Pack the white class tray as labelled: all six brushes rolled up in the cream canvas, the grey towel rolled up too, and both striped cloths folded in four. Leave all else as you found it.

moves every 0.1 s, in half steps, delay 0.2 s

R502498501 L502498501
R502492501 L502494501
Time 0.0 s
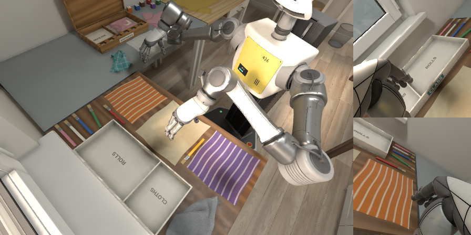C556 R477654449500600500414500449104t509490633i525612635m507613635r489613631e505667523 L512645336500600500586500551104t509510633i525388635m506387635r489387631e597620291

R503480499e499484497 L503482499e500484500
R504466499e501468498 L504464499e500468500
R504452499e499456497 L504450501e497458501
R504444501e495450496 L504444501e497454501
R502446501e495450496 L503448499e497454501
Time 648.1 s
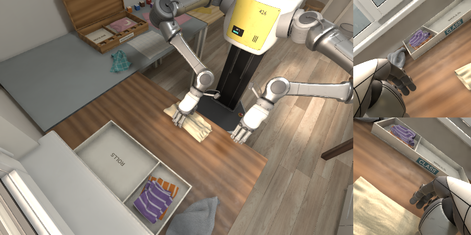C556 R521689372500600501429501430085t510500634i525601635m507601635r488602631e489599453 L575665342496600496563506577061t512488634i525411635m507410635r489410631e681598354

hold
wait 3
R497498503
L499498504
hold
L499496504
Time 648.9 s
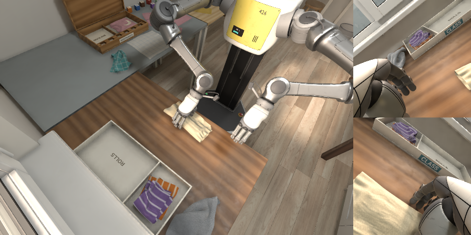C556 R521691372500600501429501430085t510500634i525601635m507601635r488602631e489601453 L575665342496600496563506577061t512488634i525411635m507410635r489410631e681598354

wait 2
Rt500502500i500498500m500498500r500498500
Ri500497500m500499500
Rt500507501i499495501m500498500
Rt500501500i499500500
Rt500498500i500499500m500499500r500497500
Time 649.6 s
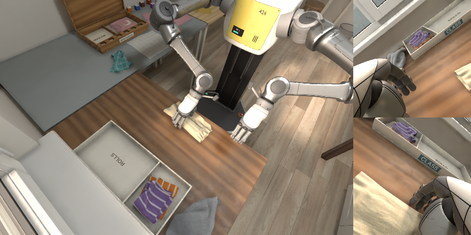C556 R521691372500600501429501430081t511502634i525599635m507600635r488600631e489601453 L575665342496600496563506577061t512488634i525411635m507410635r489410631e681598354

Rt500501500i500497500m500499500
Rt500499499i500499500m500499500r500499500
Rt500502499m500498500r500499500
Ri500499500
Rt500507501i500496500m500496500
Rt500503500i500498500m500497500r500497500
Rt500504500m500499500
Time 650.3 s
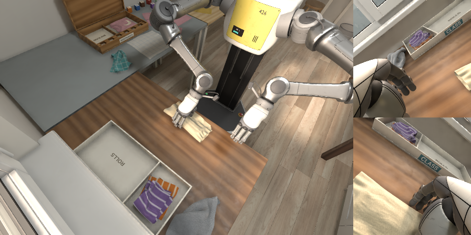C556 R521691372500600501429501430075t511505634i524596635m507597635r488597631e489601453 L575665342496600496563506577061t512488634i525411635m507410635r489410631e681598354

Rt500506500i500497500m500499500r500494500
Rt500501500i500498500m500497500r500498500
Rt500502500m500498500r500496500
Rt500498500m500498500r500501500
Rt500501500i500497500m500497500r500498500
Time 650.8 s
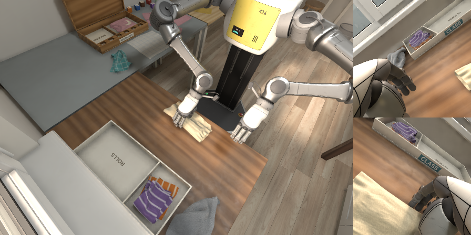C556 R521691372500600501429501430065t512511634i524592635m507593635r489592631e489601453 L575665342496600496563506577061t512488634i525411635m507410635r489410631e681598354

Rt500502500i500499500m500499500r500497500
Rt500507500i500497500m500499500r500495500
Rt500499500i501500500r500499500
Rt500503500i500497500m500498500r500498500
Rt500506500i500495500m500496500r500496500
Rt500507500
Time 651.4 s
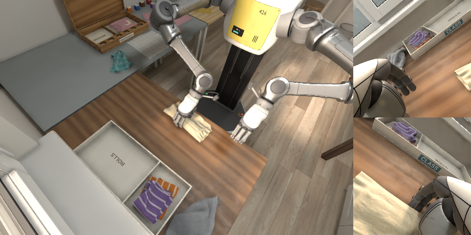C556 R521691372500600501429501430060t513514634i525589635m507591635r489588631e489601453 L575665342496600496563506577061t512488634i525411635m507410635r489410631e681598354

Rt500506499i500496499m500496499r500495500
Ri500496500m500496500r500495500
Rt500502500i500497500
Rt500502500i500498500m500499500r500496500
Rr500496500
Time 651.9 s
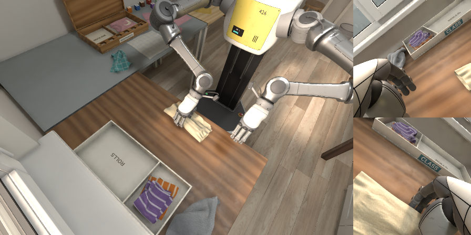C556 R521691372500600501429501430051t513518634i525585635m506585635r489583632e489601453 L575665342496600496563506577061t512488634i525411635m507410635r489410631e681598354

Rt500502500
hold
hold
Rt500502500i500499500
hold
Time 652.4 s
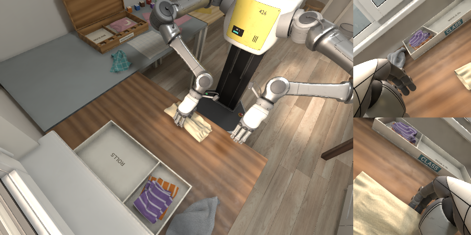C556 R521691372500600501429501430052t513516634i525584635m506584635r489581632e489601453 L575665342496600496563506577061t512488634i525411635m507410635r489410631e681598354

hold
Rt500505499i500498500m500499500
Rt501509499i500496500m500498500
Rt501509499
Rt501508499
Rt501508499i500495499
R499498502t501508499m500499500
Rt501508499
hold
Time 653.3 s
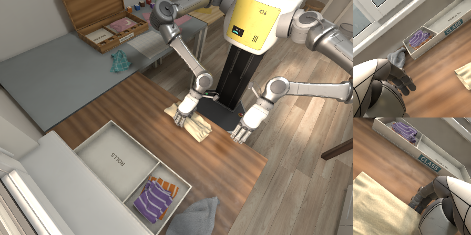C556 R521691372500600501429501430050t513517634i525584635m506583635r489581632e489601453 L575665342496600496563506577061t512488634i525411635m507410635r489410631e681598354

Rt501509500
Rt501509500
Rt501509499
Rt501509499m500499500r500497499
Rt501509499
Rt501509499
Rt501509499r500497500
Rt501509499
Rt501509499
Rt501509499
Rt501509499
Rt501509499
Rt501509499
Rt501509499
Rt501509499
Rt501509499
Rt501509499
Rt501509499
Rt501509499
Rt501509499
Rt501509499
Rt501509499
R499498504t501509499
R499494504t501509499
R499492502t501509499
